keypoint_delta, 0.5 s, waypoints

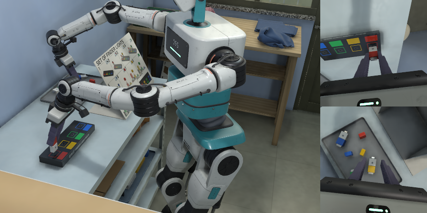R -378 886 1761, 32 92 21, 57 0 -82, 50. L -364 862 1212, -33 94 10, -30 0 -96, 29. Base. Camera 962, 2 50 87, 100 -4 0

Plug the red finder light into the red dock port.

R501511500498501500498501500 L501502500501499511496499491 B500500500
